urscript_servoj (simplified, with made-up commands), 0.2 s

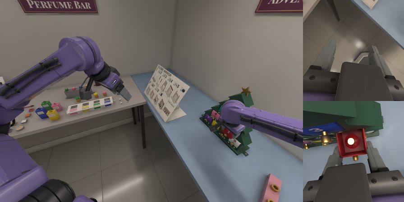R joints 119 28 52 89 -67 -86 127, 615 -217 978, 33 -33 -88, -70 -71 0, 53. L joints 155 77 63 120 -38 -110 64, 439 299 1199, 45 -12 -88, -25 -97 0, 72. Torso joints 740. Base. Camera 130 33 1468, 72 30 -62, 38 -93 0
right: servoj([2.0767, 0.4970, 0.9058, 1.5620, -1.1666, -1.5081, 2.2167])
right: rq_move(112)
left: servoj([2.6993, 1.3444, 1.1043, 2.0944, -0.6580, -1.9139, 1.1192])
left: rq_move(59)
set_torso([0.740])
set_base([0.000, 0.000, 0.0000])

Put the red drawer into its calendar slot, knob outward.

right: servoj([2.0693, 0.4987, 0.9048, 1.5395, -1.1703, -1.5014, 2.1943])
right: rq_move(119)
set_base([0.000, 0.000, 0.0004])
